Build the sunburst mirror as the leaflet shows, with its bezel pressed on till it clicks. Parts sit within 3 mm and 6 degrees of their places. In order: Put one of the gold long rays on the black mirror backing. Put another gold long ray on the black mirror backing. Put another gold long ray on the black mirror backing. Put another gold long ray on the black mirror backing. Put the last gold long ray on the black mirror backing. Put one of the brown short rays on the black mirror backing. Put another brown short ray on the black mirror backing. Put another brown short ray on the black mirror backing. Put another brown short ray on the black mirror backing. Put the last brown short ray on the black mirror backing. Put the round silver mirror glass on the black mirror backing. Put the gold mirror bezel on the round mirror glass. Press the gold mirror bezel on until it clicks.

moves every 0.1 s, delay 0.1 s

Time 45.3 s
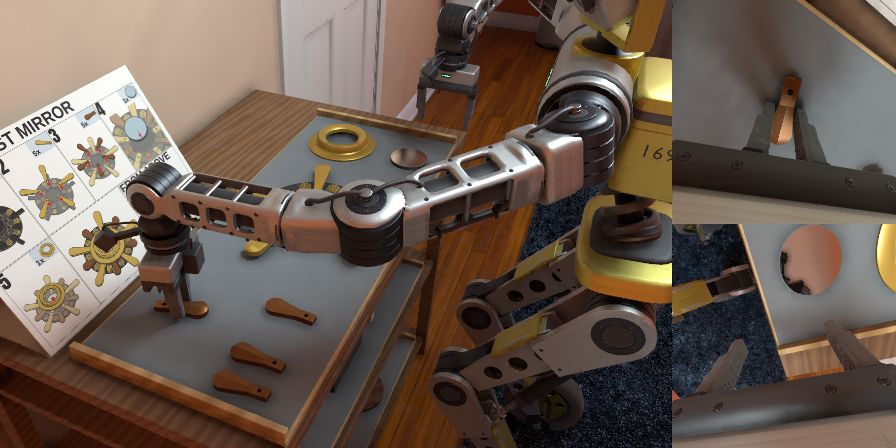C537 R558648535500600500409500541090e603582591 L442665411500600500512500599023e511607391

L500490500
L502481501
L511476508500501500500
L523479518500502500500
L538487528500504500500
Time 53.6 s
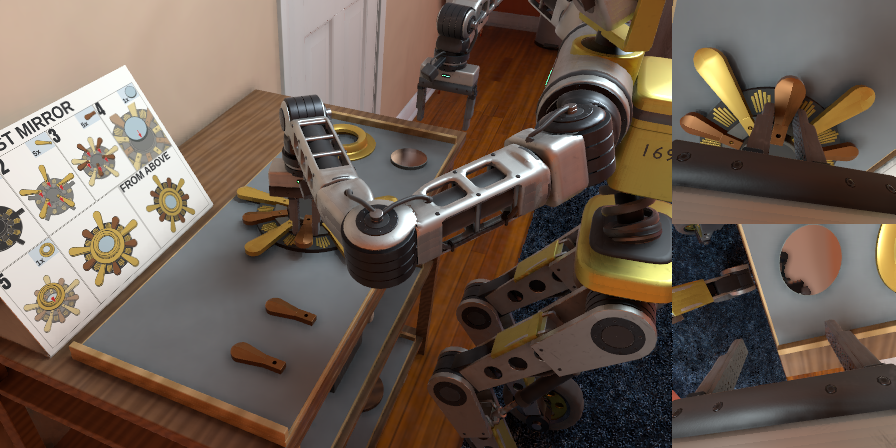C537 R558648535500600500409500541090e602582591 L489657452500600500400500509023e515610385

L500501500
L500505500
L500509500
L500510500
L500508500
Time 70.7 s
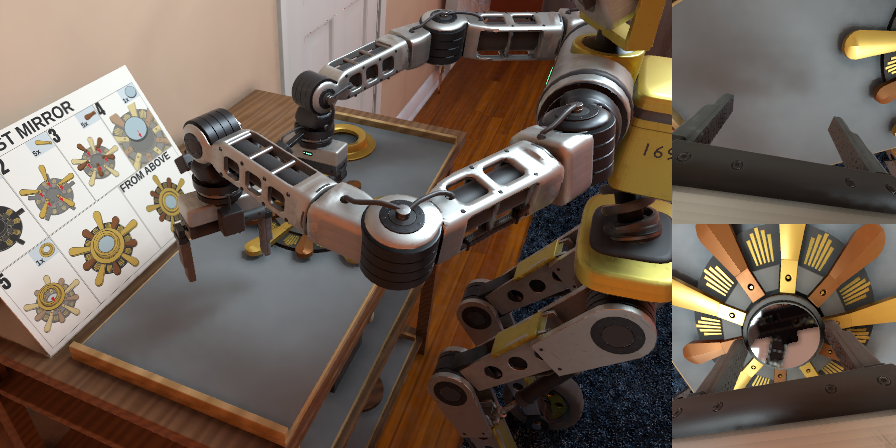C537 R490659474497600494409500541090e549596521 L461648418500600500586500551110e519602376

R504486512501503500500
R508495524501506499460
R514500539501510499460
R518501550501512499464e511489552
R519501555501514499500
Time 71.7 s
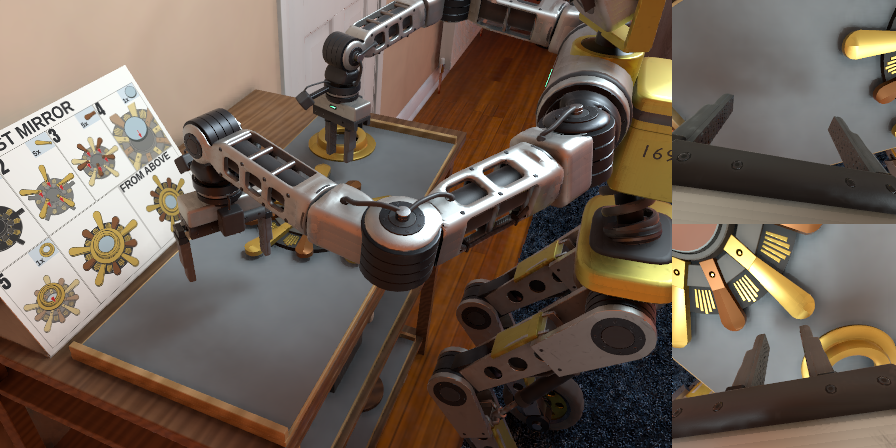C537 R503655510498600498426500567037e560587559 L461648418500600500586500551110e519602376

R516504543501511499500
R511507531501508499500
R506505516501504499500
hold
R500500500
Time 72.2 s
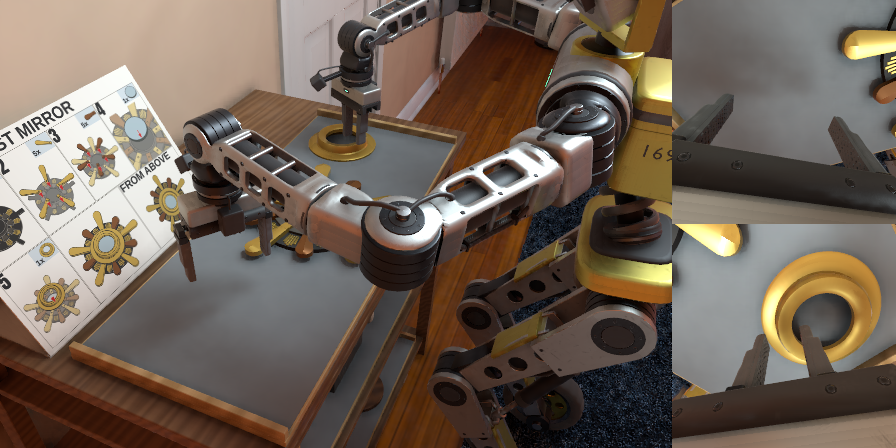C537 R511657533500600500441500581037e570587572 L461648418500600500586500551110e519603376

hold
R500501500
R500505501
R500509501
R500512501
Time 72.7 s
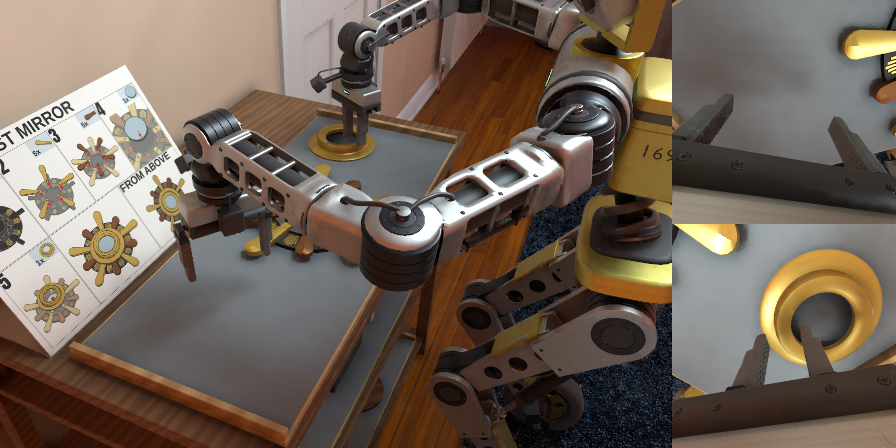C537 R511658534500600500441500581037e570588572 L461648418500600500586500551110e519602376

R500512500
R500508499
R500503499500500500464
R500501500
hold
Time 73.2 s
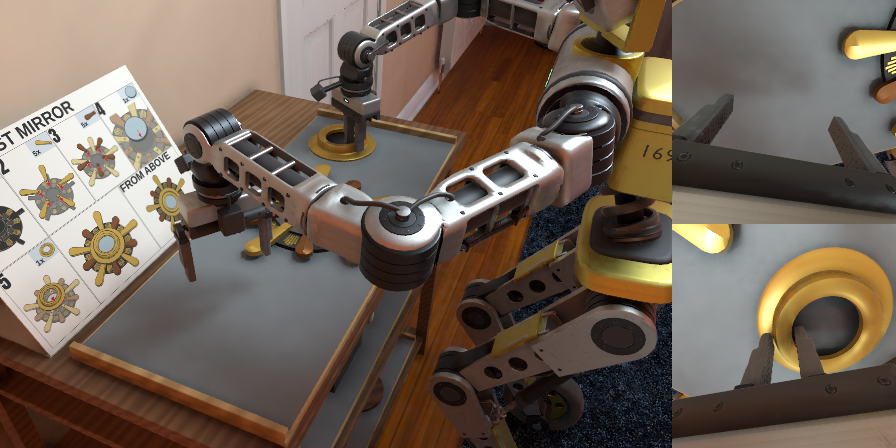C537 R511662534500600500441500581019e570590572 L461648418500600500586500551110e519602376

hold
R500499500
R500490500
R500480498
R497474487
R494474472e488484484
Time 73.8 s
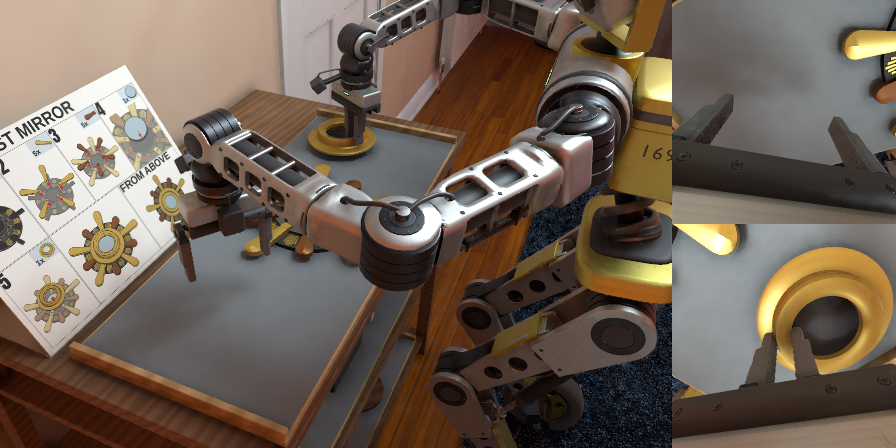C537 R511657533500600500441500581019e570588572 L461648418500600500586500551110e519603376

R490483455
R487494443
R486500437
R486500436
R487500436
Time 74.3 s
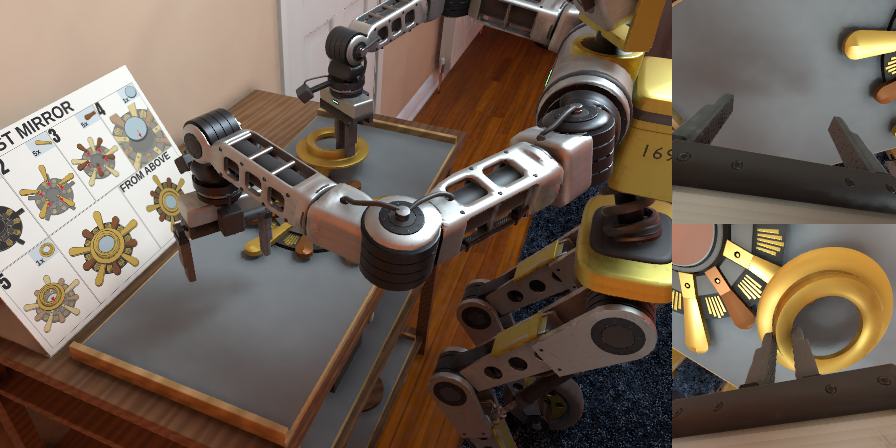C537 R505651505501600500441500581019e559585556 L461648418500600500586500551110e519602376

R487500436
R487499436
R487499439
R491502456
R494504474
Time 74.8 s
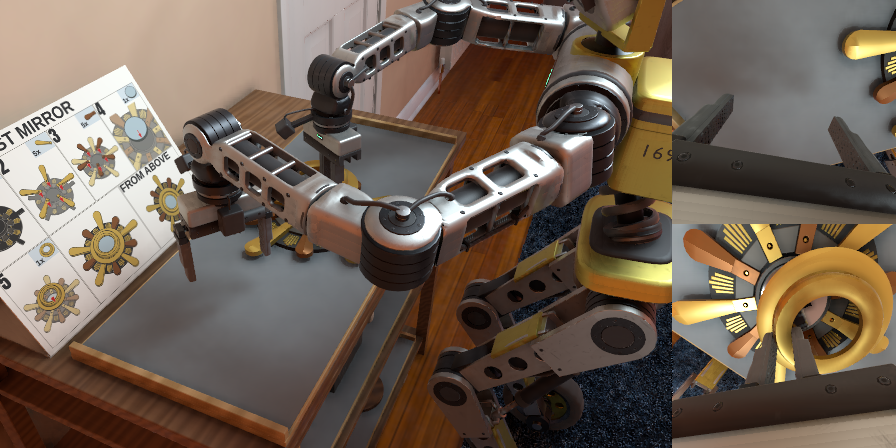C537 R499651472501600500441500581019e550588525 L461648418500600500586500551110e519602376

R495504483e500517483
R497503489e499529490 Le500499500
R499502496e499521495
R499501501
hold
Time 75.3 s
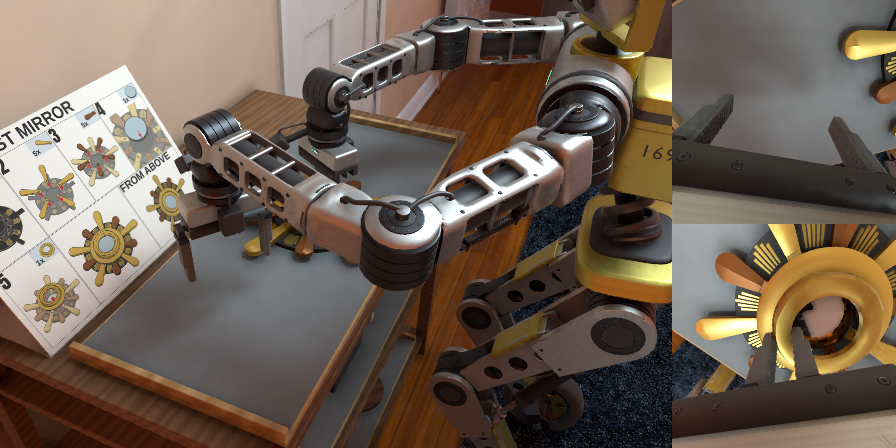C537 R497653465500600500441500581019e549597515 L461648418500600500586500551110e519602376

hold
R500503500
R499507500500501500500e501510499
R499508501e501512500
R500507501e501509501
R500505500
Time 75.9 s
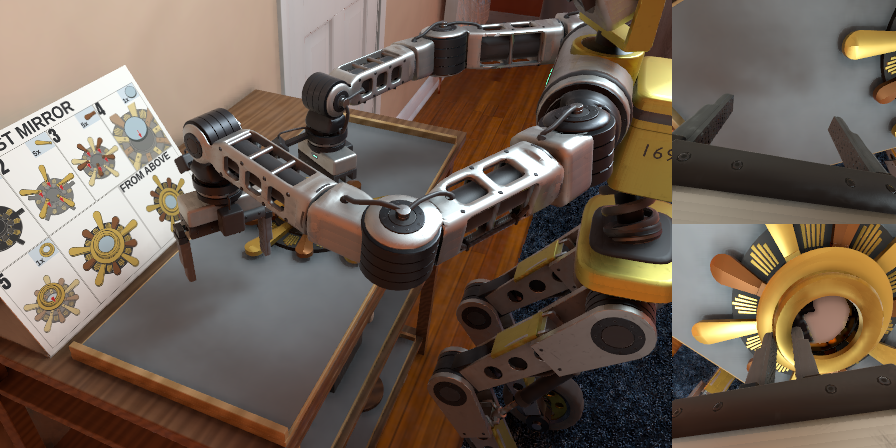C537 R497655466500600500442500581019e550600515 L461648418500600500586500551110e519602376

R500505500500500500515
hold
hold
hold
R500498500
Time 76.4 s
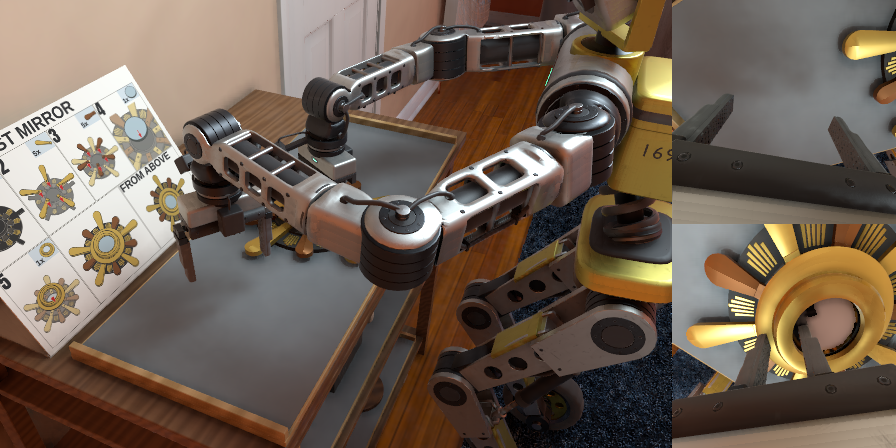C537 R497657466500600500442500581034e550602515 L461648418500600500586500551110e519602376

R500491499
R499484500500500500540e500487501
R494487507500499500540
R488494517500499500540
R485500521500500500524
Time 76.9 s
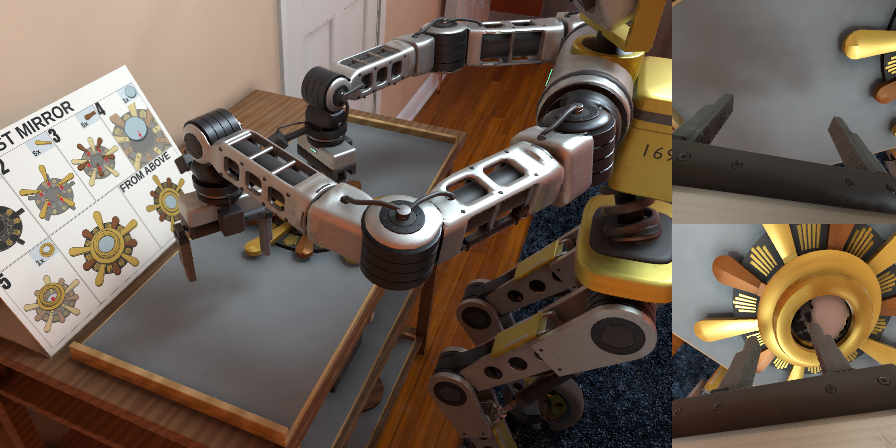C537 R496652467500600500441500581072e549598516 L461648418500600500586500551110e519602376

R486503521
R492503513
R497502505
hold
hold
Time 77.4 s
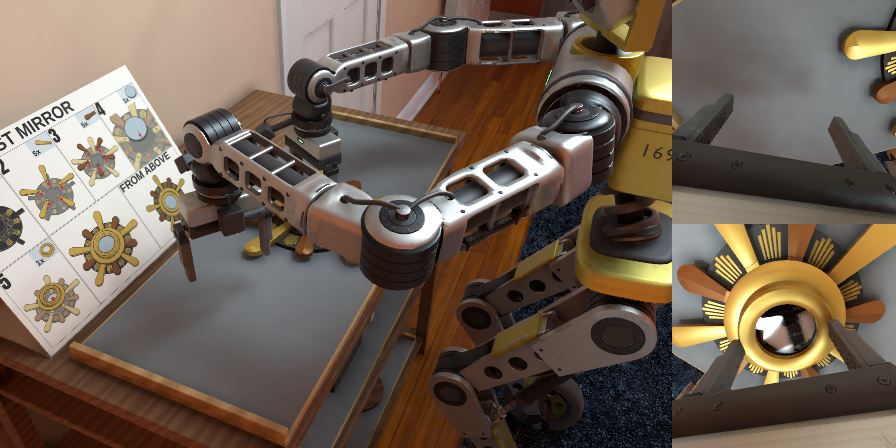C537 R491653475500600500441500581096e549598517 L461648418500600500586500551110e519602376

hold
R500496500
R500492501500501500460
R501493507499509500460
R501498513498520499460
R502500520497533499475
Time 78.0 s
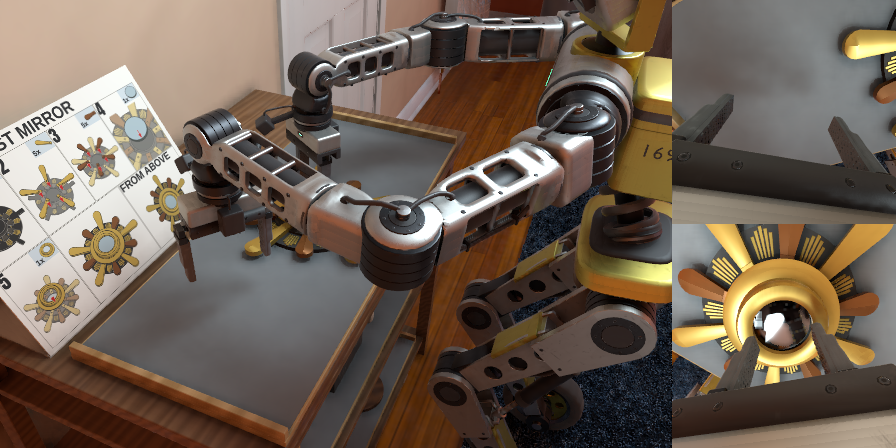C537 R491651477500600499449501586056e549597519 L461648418500600500586500551110e519602376

R503501524496540499500
R502502523497536499500
R501502516498527500500
R501501508499515500500
hold
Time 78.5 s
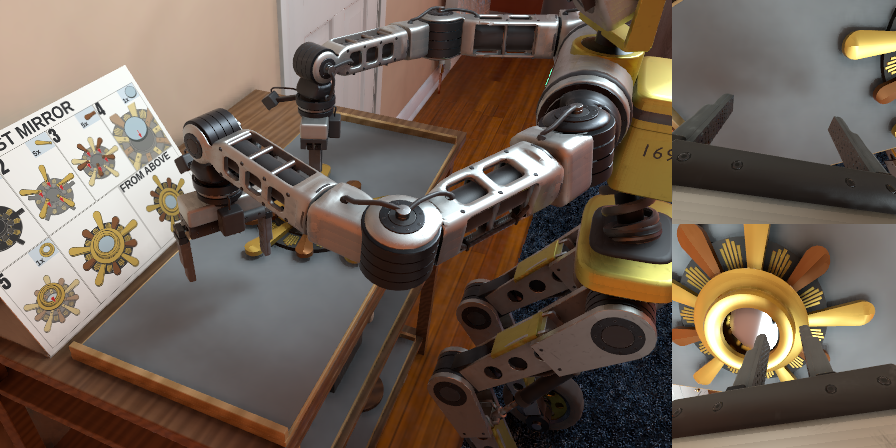C537 R492651487499600494506506600036e550599532 L461648418500600500586500551110e519602376

hold
hold
R499506499
R499511499499499500500
R500513499
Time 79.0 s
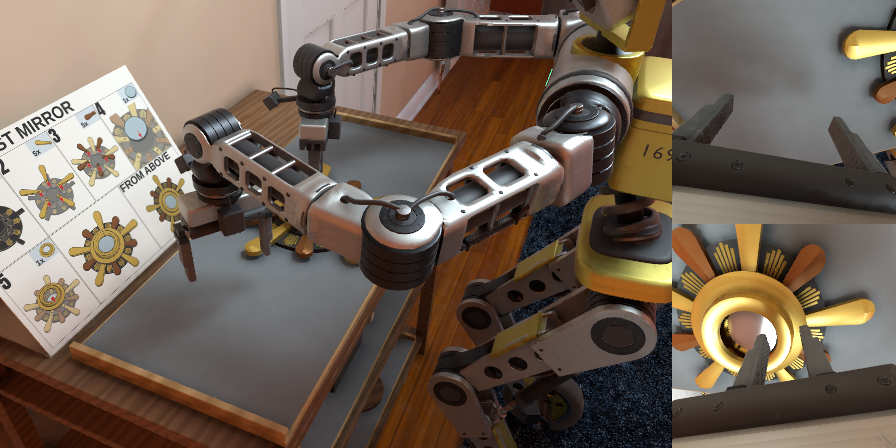C537 R492653487499600494507506600036e550599533 L461648418500600500586500551110e519602376

R500511500
R500508500
R500504500500500500464
hold
hold
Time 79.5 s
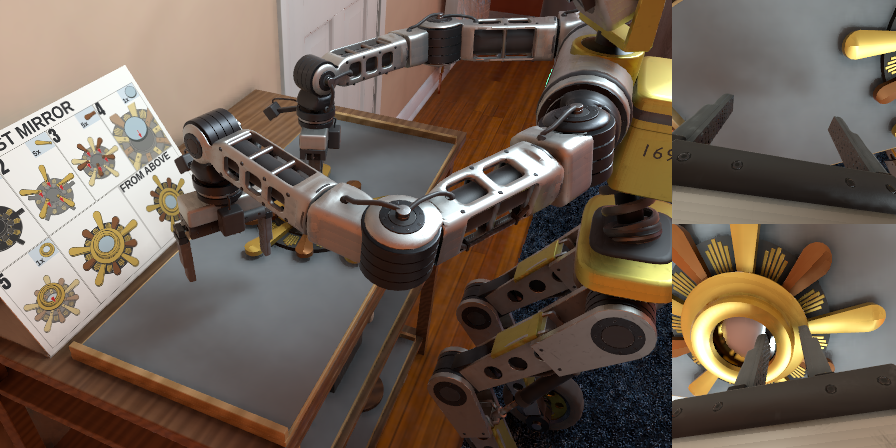C537 R492657487499600493506507600020e551602533 L461648418500600500586500551110e519602376

hold
hold
R500496499502500499500
R500492499504500499500
R500492497504500500500
R500495496504500500500
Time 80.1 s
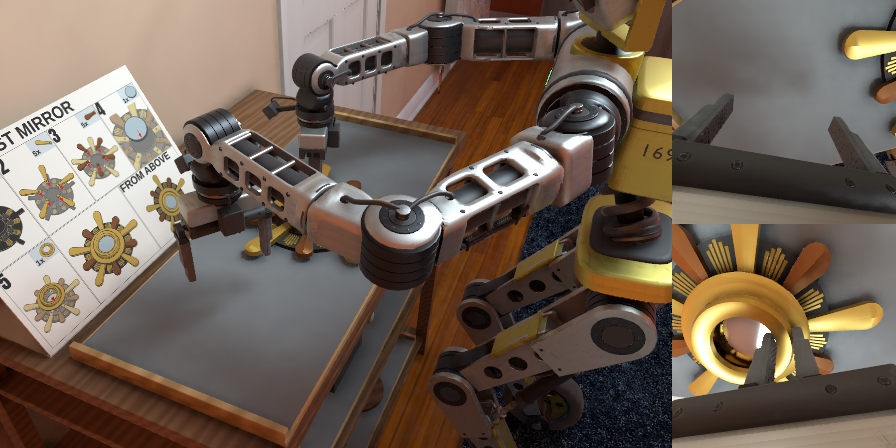C537 R492656487500600496507504600020e550601531 L461648418500600500586500551110e519602376

R500497497
hold
hold
hold
R500501500500501500500
R500503500
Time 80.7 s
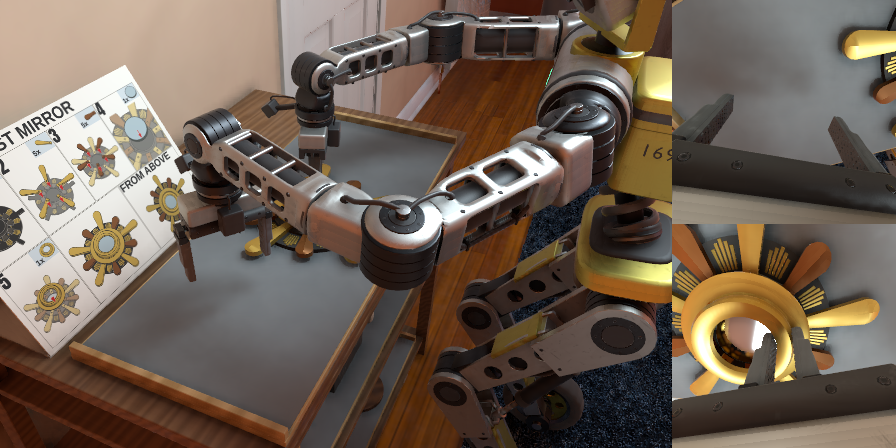C537 R492654485500600500507500600020e550599528 L461648418500600500586500551110e519602376

R500505500
R500505500
R500505500
R500504500500500500515
hold
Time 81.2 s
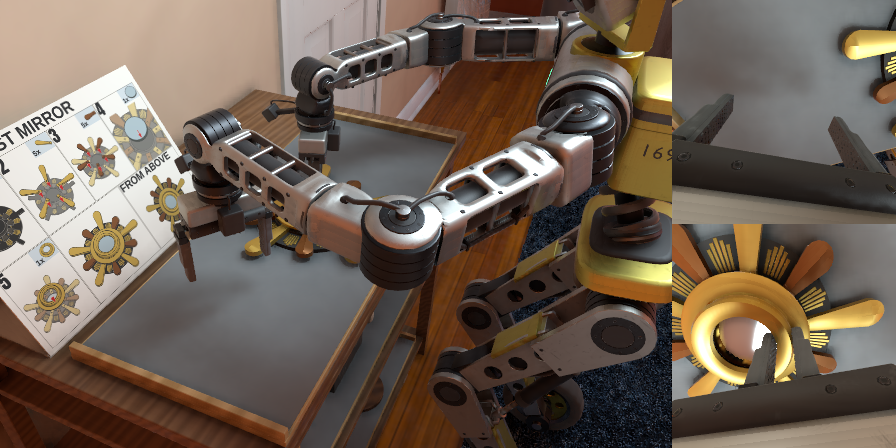C537 R492657485500600500507500600020e550601528 L461648418500600500586500551110e519602376

hold
hold
R500499500
R500491500
R499484498500500500540
R499486489500500501540
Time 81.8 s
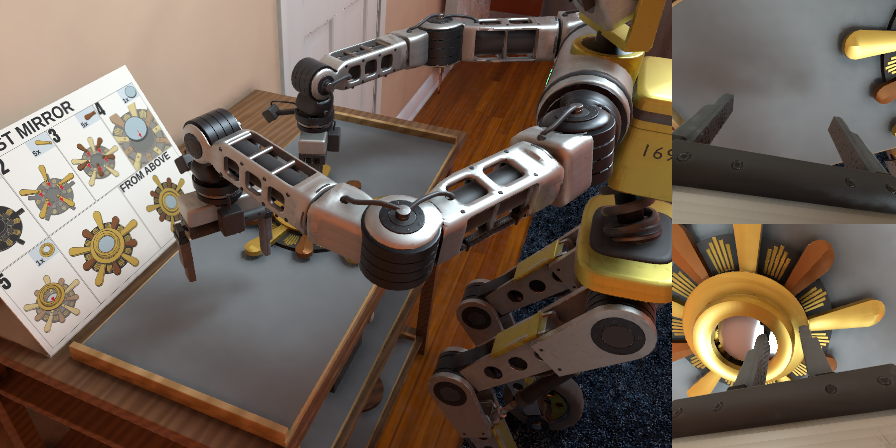C537 R492656485500600500507500600035e550600528 L461648418500600500586500551110e519602376

R498493478500500503540
R498499473500500504521
R498503475501500503500
R498504485501500502500
hold
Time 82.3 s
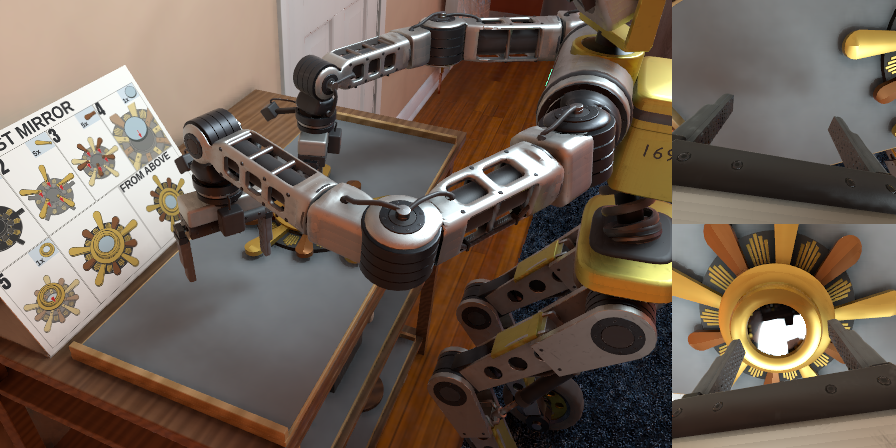C537 R491653475496600500508500600096e549598520 L461648418500600500586500551110e519602376

hold
hold
hold
R500502500
R500505500499500500500
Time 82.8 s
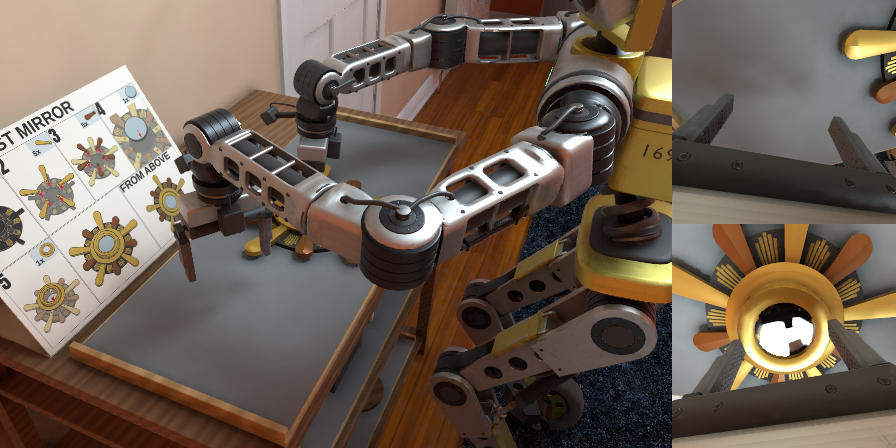C537 R491653474495600501507500600096e549598519 L461648418500600500586500551110e519602376

R500506500
R500506501
R501506500
R501508500
R501511500
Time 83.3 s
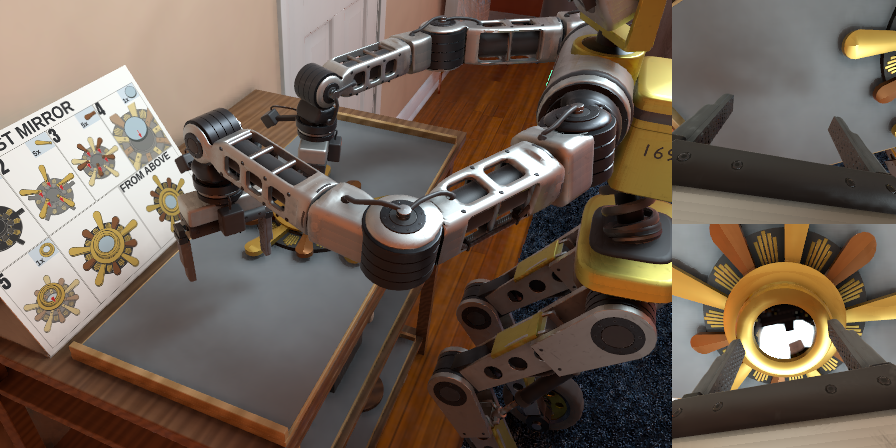C537 R491655474494600500507500600096e549599520 L461648418499600500586500551110e519602376

R500513500
R500515500
R501517500
R499501500500500500500
R500501500500500499500
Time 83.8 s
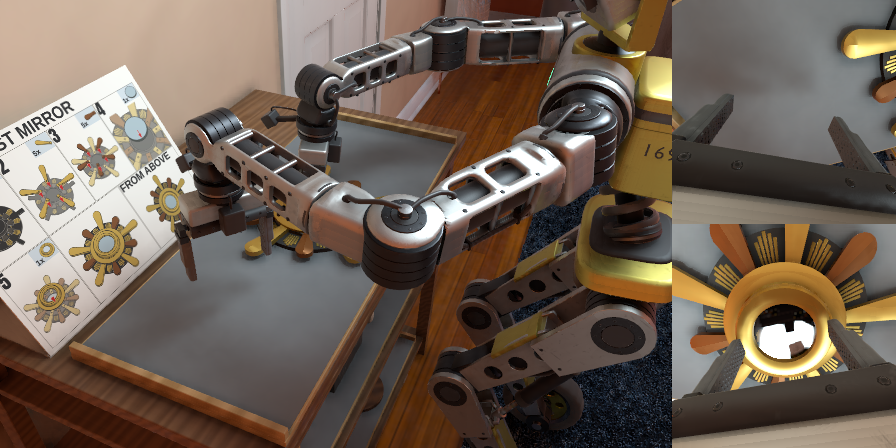C537 R490655474494600500507500600096e549599519 L462648418499600500586500551110e519602376

hold
hold
hold
hold
R501493500
R502483500
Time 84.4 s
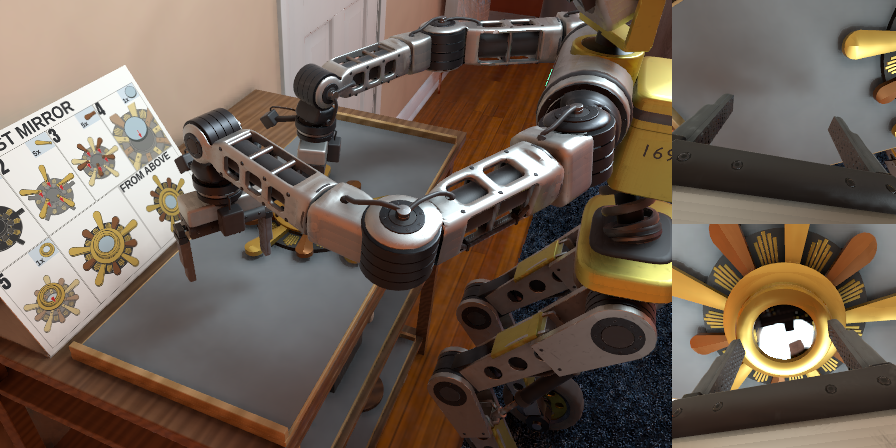C537 R490655474495600500507500600096e549599519 L461648418500600500586500551110e519602376

R505471504
R510466510500500500514
R519467520
R529471528
R535477534
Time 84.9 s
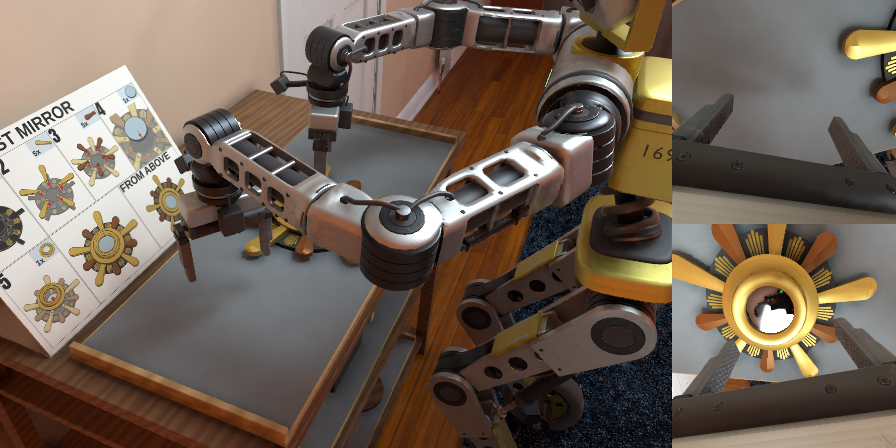C537 R497639480494600500507500600110e550592528 L461648418500600500586500551110e519602376

R538482537
R540488538
R539492537
R533496531
R524499523
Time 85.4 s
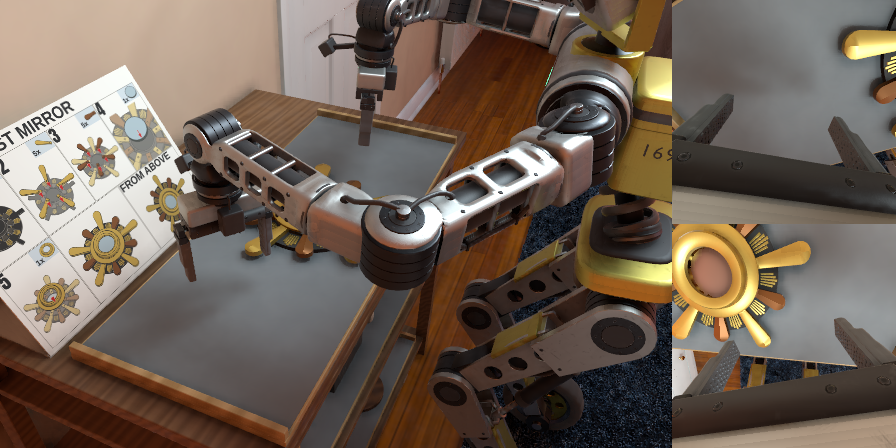C537 R516632500494600500507500600110e559589556 L461648418500600500586500551110e519602376

R513500512
R504500504
hold
hold
hold
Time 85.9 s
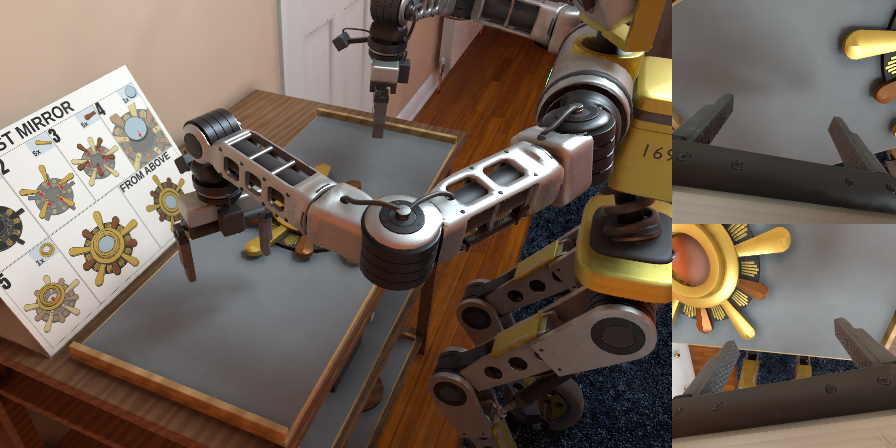C537 R521631504495600500507500600110e563589564 L461648418500600500586500551110e519602376

hold
hold
hold
hold
hold
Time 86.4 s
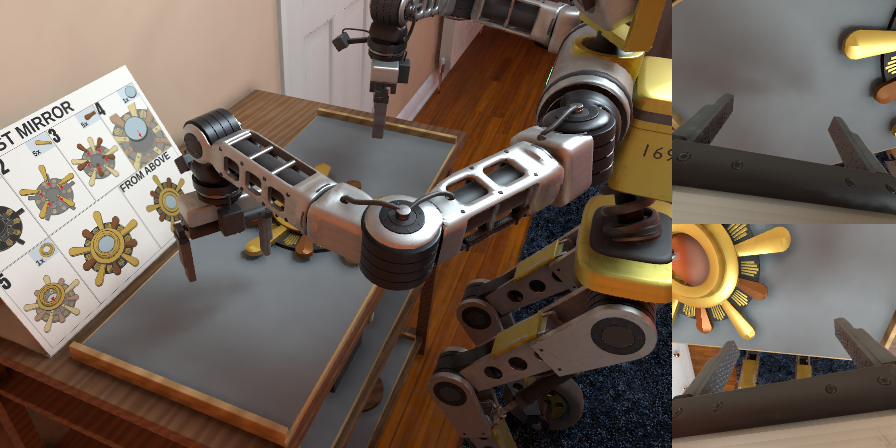C537 R521632504495600500507500600110e563589563 L461648418500600500586500551110e519602376

hold
hold
hold
hold
hold
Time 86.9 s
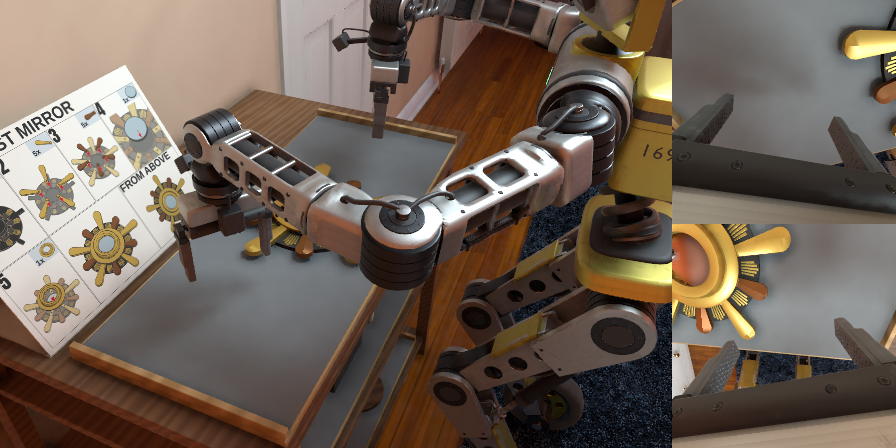C537 R521632504495600500507500600110e563589563 L461648418500600500586500551110e519602376

done
